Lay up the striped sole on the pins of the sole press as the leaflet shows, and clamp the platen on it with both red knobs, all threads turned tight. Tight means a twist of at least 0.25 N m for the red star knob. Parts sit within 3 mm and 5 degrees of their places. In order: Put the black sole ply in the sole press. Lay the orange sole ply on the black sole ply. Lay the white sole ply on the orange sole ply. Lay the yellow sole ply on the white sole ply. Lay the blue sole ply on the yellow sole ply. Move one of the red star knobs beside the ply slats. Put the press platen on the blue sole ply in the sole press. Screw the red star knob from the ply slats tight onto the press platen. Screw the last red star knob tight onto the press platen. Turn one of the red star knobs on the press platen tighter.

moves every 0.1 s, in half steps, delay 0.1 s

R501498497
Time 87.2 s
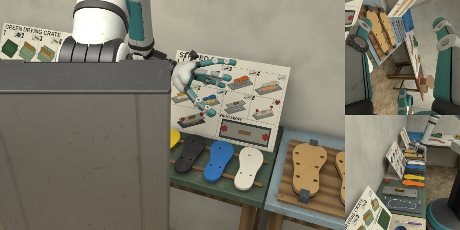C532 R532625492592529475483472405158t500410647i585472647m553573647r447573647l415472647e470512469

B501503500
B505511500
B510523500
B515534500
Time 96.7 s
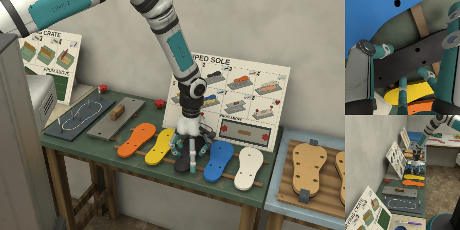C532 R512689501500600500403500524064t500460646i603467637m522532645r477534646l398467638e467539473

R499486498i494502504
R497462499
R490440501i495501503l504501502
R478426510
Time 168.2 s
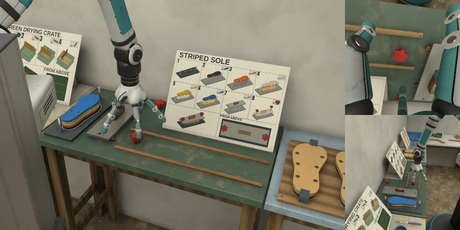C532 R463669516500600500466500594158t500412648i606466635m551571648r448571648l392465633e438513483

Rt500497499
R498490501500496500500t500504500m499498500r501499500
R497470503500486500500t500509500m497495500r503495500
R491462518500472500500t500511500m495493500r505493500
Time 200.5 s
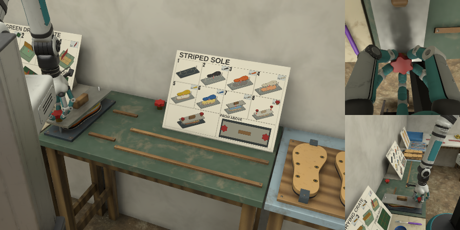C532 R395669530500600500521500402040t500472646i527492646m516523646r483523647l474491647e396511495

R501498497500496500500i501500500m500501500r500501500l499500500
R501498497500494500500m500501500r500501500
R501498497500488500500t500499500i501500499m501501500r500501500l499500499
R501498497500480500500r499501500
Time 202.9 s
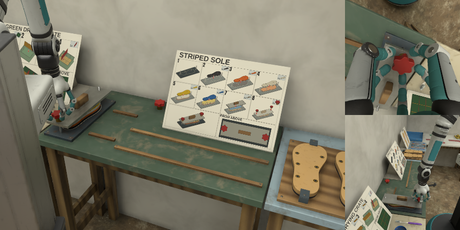C532 R395669530500600500425500566052t500466647i532489647m520527647r480527647l468489647e396510494

R502498499498392501500
R501498497498392501500
R501498497501392502500
R501498497501392502500
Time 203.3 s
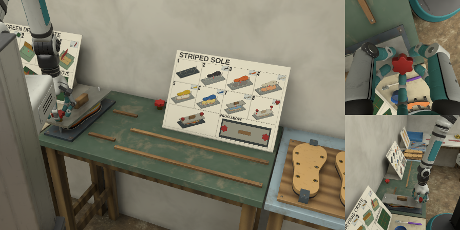C532 R395669530500600500402500482052t500466647i532489647m520527647r480527647l468489647e396511495

R502498499500392500500
R502500499500392500500
R501500497500392500500
R501498497501392502500
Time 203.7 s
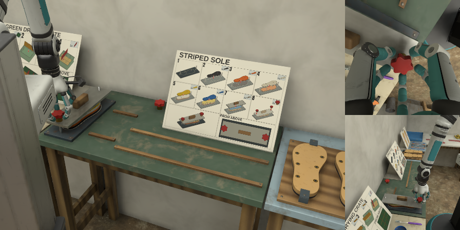C532 R395669530500600499437500422052t500466647i532489647m520527647r480527647l468489647e396511495

R501498497503410501500
R501498497502442499500
R501498497500470500500
hold
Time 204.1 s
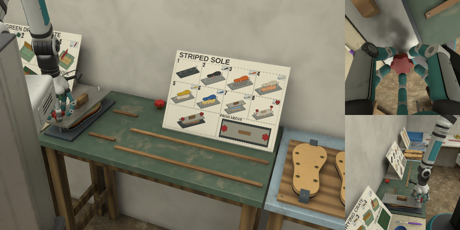C532 R395669530500600500481500402052t500466647i532489647m520527647r480527647l468489647e395511495

hold
hold
Rt500504500i497501500m497496500r503496500l505502500
R501500497500502500500t500505500i495502500m496495500r503495500l506502500
R501500497500504500500t500505500r503495500l506502499
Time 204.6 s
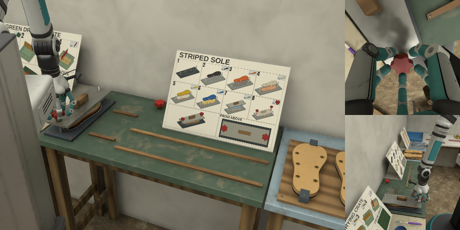C532 R395669530500600500480500402046t500468647i530490647m518525647r482525647l471491647e396511495

R501498497500508500500t500500499i495502500m496495500r504495500l507502499
R501498497500516500500t500499499i495502500m496495499r504495499l502500499
R501498497500530500500i495502500m496495499r501499499l501500499
R502498499500560500500t500503499i497501499m498497498r502497498l505501498
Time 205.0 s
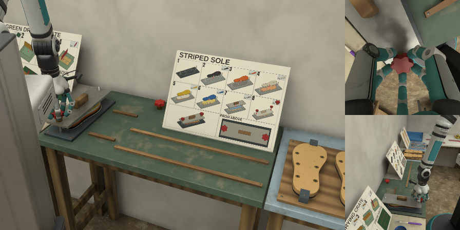C532 R395669530500600500468500405040t500468646i527491647m515521647r485522647l471491647e395511495

R502500499502590499500t500507498i493502496m496495497r505493496l511503496
R502500499502604499500t500510497i489504494m492490494r508488494l515504494
R502498499500608500500i488504494m492489493l516503493
R504498499500608500500i489504495m491489494r508488494
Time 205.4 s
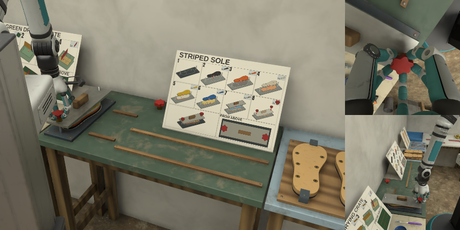C532 R394669530500600500413500451038t500470646i525492646m515520646r485522647l472493647e395511495

R504498499500608500500
R504498499500608500500m492490494r507488494l515502494
R504498499500608500500
R505498496500608500500
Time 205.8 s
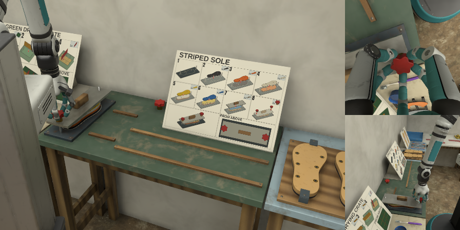C532 R394669530500600500404500528038t500471646i525492646m515520647r486522647l472493647e395511495

R505498496500608500500
R505498496500608500500
R505498496500608500500
R504498494500608500500
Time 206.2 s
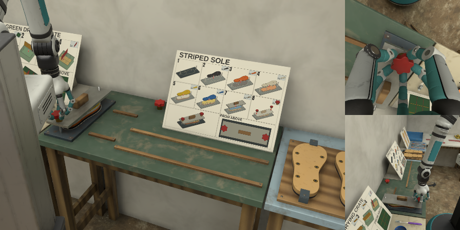C532 R394669530500600500454500589038t500471646i526492646m516520647r486522647l473493647e395511495

R504498494500608500500
R504498494500608500500
R503498495500608500500
R503498495500608500500i489505495m490491494r506487494l515501494
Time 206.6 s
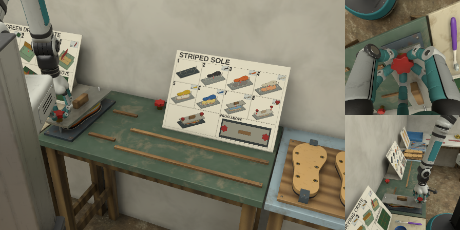C532 R395669530500600500532500595038t500471646i526492646m516520647r486522647l473493647e395511495

R503498495500608500500
R503498495500608500500
R503498495500608500500
R503498495500608500500
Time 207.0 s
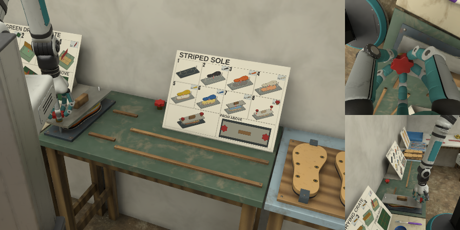C532 R395669530501600500590499543038t500471646i526492646m515520647r486522647l473493647e395511495

R503498495500608500500
R503498495500608500500
R501498496500608500500
R501498496500608500500
